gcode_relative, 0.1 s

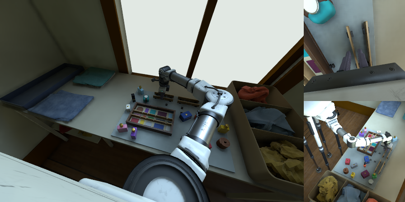R 826 90 46, 0 1 -100, 100 -2 0, 22. Base. Camera 247 21 621, 65 18 -74, 26 -97 0

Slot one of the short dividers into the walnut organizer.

G91 G1 X0.2 Y-0.2 Z-1.9 A0.0 B0.0 C0.0 S0.0
